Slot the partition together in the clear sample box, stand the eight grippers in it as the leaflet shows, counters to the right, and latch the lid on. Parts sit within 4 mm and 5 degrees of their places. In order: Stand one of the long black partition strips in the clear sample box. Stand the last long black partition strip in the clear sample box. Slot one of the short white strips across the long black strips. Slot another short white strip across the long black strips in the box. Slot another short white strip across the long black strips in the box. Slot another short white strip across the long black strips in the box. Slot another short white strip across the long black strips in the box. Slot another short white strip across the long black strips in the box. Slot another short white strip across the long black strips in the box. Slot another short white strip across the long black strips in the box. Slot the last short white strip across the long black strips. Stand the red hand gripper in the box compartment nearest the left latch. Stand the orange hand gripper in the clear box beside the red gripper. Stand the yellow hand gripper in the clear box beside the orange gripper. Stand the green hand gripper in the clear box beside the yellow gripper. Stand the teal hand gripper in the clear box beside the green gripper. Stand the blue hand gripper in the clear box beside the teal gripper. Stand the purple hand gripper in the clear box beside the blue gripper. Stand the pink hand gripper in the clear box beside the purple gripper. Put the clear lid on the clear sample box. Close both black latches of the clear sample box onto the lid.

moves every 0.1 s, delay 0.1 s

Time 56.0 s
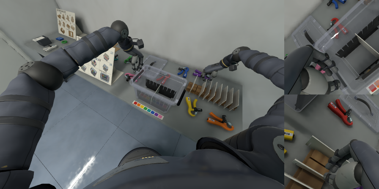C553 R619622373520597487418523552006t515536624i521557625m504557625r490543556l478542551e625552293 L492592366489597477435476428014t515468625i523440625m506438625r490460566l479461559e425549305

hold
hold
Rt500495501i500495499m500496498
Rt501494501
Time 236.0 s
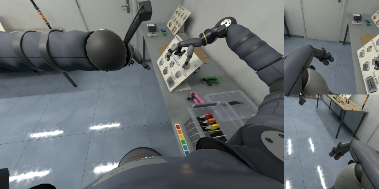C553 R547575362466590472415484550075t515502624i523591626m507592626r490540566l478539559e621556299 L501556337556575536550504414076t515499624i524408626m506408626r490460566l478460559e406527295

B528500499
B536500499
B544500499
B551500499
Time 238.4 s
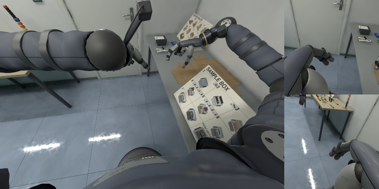C553 R547575362466590472415484550075t515502624i523591626m507592626r490540566l478539559e622556299 L500556337556575536550505414076t515499624i524408626m506408626r490460566l478460559e407527297

R501502502 L501501503 B519499462
R502501502 B523499453
B526499447
B529498441
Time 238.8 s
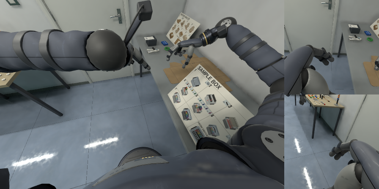C553 R547575362466590471415484550075t515502624i523591626m507592626r490540566l478539559e623556297 L501556337556575536550504414076t515499624i524408626m506408626r490460566l478460559e408527298

L501500500 B533498433
R501501500 B535498429
B537498426
R501500500500501500500 B538497422
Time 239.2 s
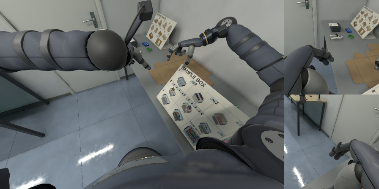C553 R547575362466590472415484550075t515502624i523591626m507592626r490540566l478539559e621556299 L501556337556575536550504414076t515499624i524408626m506408626r490460566l478460559e407527295

B540497419
B540497419
B539497421
B538497422
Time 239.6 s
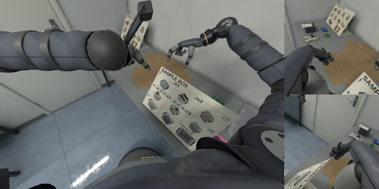C553 R547575362466590472415484550075t515502624i523591626m507592626r490540566l478539559e622556298 L501556337556575536550504414076t515499624i524408626m506408626r490460566l478460559e407527295

B538497424
B536497428
B533497433
B530498440
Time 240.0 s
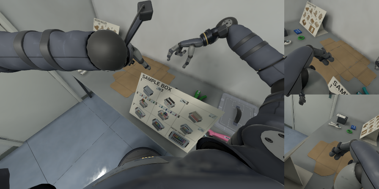C553 R547575362466590472415484550075t515502624i523591626m507592626r490540566l478539559e622556298 L501556337556575536550504414076t515499624i524408626m506408626r490460566l478460559e407527295

B527498447
R499499499 B524498454
B520499461
R499500500 B515499471
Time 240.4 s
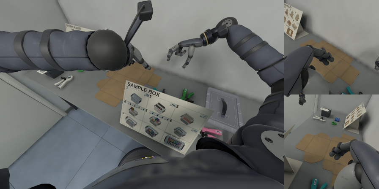C553 R547575362466590472415484551075t515502624i523591626m507592626r490540566l478539559e622556298 L501556337556575536550504414076t515499624i524408626m506408626r490460566l478460559e407527297

B510499479
R499499498 L498499498 B506499487
R498499498500499499500
hold
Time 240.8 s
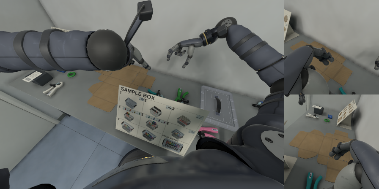C553 R547575362466590472415484550075t515502624i523591626m507592626r490540566l478539559e621556299 L500556337556575536550504414076t515499624i524408626m506408626r490460566l478460559e406527295

L499500499
hold
hold
hold
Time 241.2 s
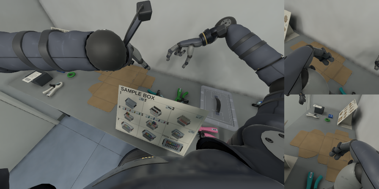C553 R547575362467590471415484550075t515502624i523591626m507592626r490540566l478539559e621556299 L500556337556575536550504414076t515499624i524408626m506408626r490460566l478460559e406528295

hold
hold
R504508499
R510517499501500499500
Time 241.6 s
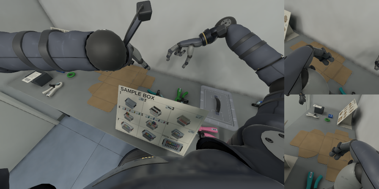C553 R547575362467590471415484550075t515502624i523591626m507592626r490540566l478539559e621556299 L500556337556575536550504414076t515499624i524408626m506408626r490460566l478460559e406528295

R517529498502500497500
R521538497503500495500
R524543496504500493500
R525545496505500492500
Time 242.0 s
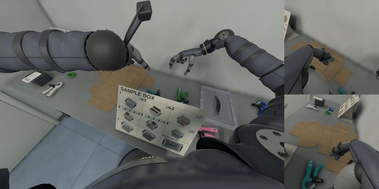C553 R555589361472593474414487549075t515502624i523591626m507592626r490540566l478539559e624558294 L500556337556575536550504414076t515499624i524408626m506408626r490460566l478460559e406528295

R525546496505500492500
R525547496505500492500
R525546497505500492500
R525545497505500492500
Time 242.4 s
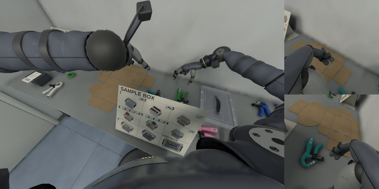C553 R568612359485597482413495549075t515502624i523591626m507592626r490540566l478539559e628558287 L500556337556575536550504414076t515499624i524408626m506408626r490460566l478460559e406528295

R524544497504500493500
R522540497504500495500
R517529498503500497500
R511519498501500498500
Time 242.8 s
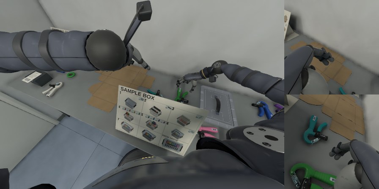C553 R577629358492599488412499548075t515502624i523591626m507592626r490540566l478539559e629560284 L500556337556575536550504414076t515499624i524408626m506408626r490460566l478460559e406528295

R505509499
hold
hold
hold
hold
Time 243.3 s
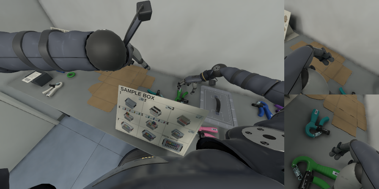C553 R578632358493599488412500548075t515502624i523591626m507592626r490540566l478539559e629560284 L500556337556575536550504414076t515499624i524408626m506408626r490460566l478460559e406528295

hold
R499499500
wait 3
R498508502500499500500
R496517504e495507508
R496525504500499500500e494508509
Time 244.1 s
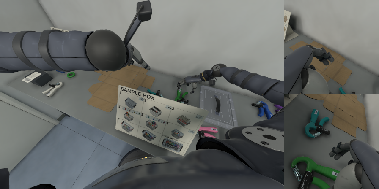C553 R578633359493599488412500548075t515502624i523591626m507592626r490540566l478539559e628561285 L500556337556575536550504414076t515499624i524408626m506408626r490460566l478460559e406528295

R496527504501499500500
R497526503
R499522500500499499500
R500517499
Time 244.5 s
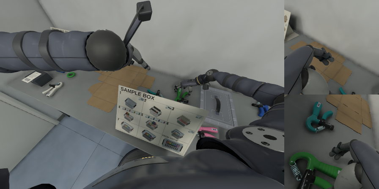C553 R577644360493599488412500547075t515502624i523591626m507592626r490540566l478539559e625566289 L500556337556575536550504414076t515499624i524408626m506408626r490460566l478460559e406528295

R500512500
hold
R500501500
hold
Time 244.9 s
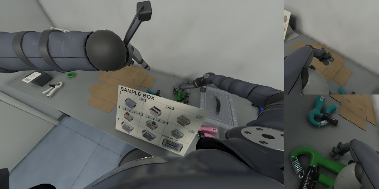C553 R576649360494599488411500546075t515502624i523591626m507592625r490540566l478539559e624568290 L500556337556575536550504414076t515499624i524408626m506408626r490460566l478460559e406528295

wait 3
R501501500
hold
Rm499500500
hold
hold
Rt500509500i500493500m500492500
Rt500512500i500489500m500488500
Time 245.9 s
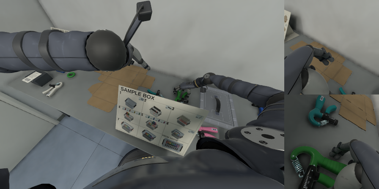C553 R577649360494599488411500546075t515502624i523591626m506592625r490540566l478539559e624568290 L500556337556575536550504414076t515499624i524408626m506408626r490460566l478460559e406528295

Rt500512500i500489500m500488500
Rt500511500i500489500m500488500
Rt500497500i500488500m500488500
Rt500501500i500499500m500499500
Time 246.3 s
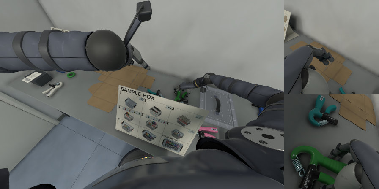C553 R577649360494599488411500546053t515513625i523579626m507581625r490540566l478539559e624568290 L500556337556575536550504414076t515499624i524408626m506408626r490460566l478460559e406528295

R500501499t500511499i500499499m499498499r500500498l501500499
Rt501523497i500499499m499498498r500500497l501500497
R500496500t501522497i500495499m500495499
R499487500t501520497i499490499m500490499r500500497
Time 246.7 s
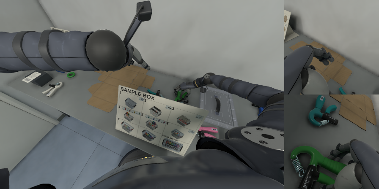C553 R577649360494599488411500546052t515513624i524579625m506581625r490540565l479539558e624568290 L500556337556575536550504414076t515499624i524408626m506408626r490460566l478460559e406528295

R495478501499500501500i499488498m500488498r500500497l501500498
R488472502497500503500l501501498
R480467503495499505500i499489499r500500497l500501498
R472462505493499507500r500500497l500500498
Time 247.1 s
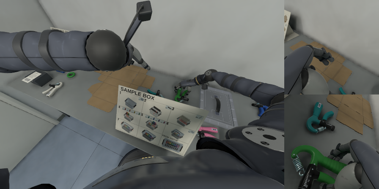C553 R574642360492599486411500546051t515514624i523579625m506580625r491540561l479540555e625566290 L500556337556575536550504414076t515499624i524408626m506408626r490460566l478460559e406528295

R468459505491499508500
R467458504490499509500m500490498r500501497l500500498
R467458503489500511500e491498514
R467459501489501512500
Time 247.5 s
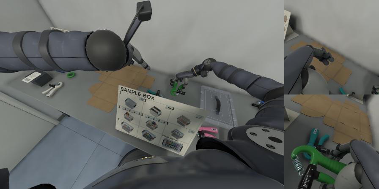C553 R561624362481595474411495545051t515514624i523578626m506580625r491540558l479540553e622566295 L500556337556575536550504414076t515499624i524408626m506408626r490460566l478460559e406528295

R468459499490502513500
R469459498491503513500r499501499l500501499
R467460495491503514500
R466462493492504515500
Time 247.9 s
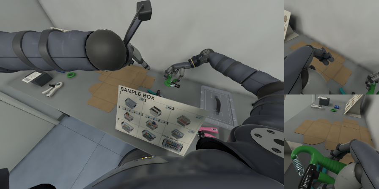C553 R544603361461583460415484550051t515514624i523578626m507580625r490541556l479541551e618565300 L500556337556575536550504414076t515499624i524408626m506408626r490460566l478460559e406527295

R465464491493505515500
R463466489493504514500r500502500l500501500e500499500
R463468489494504514500
R464470489496504513500
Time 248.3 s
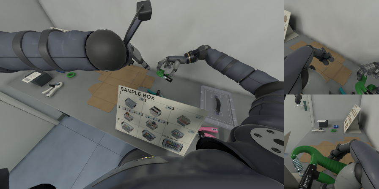C553 R528587357442568455423472557051t515514624i523578626m507580625r490543556l478542551e618566301 L500556337556575536550504414076t515499624i524408626m506408626r490460566l478460559e406527295

R470476490497504510500
R480483493498503507500
R489490497499501504500
R496496499
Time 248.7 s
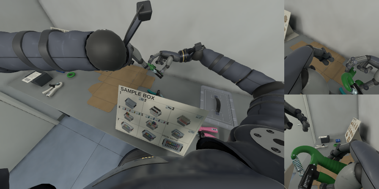C553 R517578353432558455429465562051t515514624i523578626m507580625r490543556l478542551e617567301 L500556337556575536550504414076t515499624i524408626m506408626r490460566l478460559e406527295

hold
hold
R500500499
L502503501
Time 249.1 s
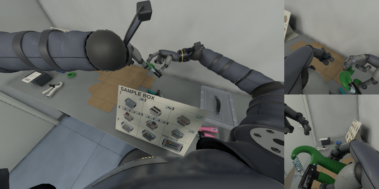C553 R515577353431557455430464562051t515514624i523578626m507580625r490543556l478542551e617567301 L500556337556575536550504414076t515499624i524408626m506408626r490460566l478460559e406527295

L505508505500501498500
L509514509
L512517510
L513517509500500499500
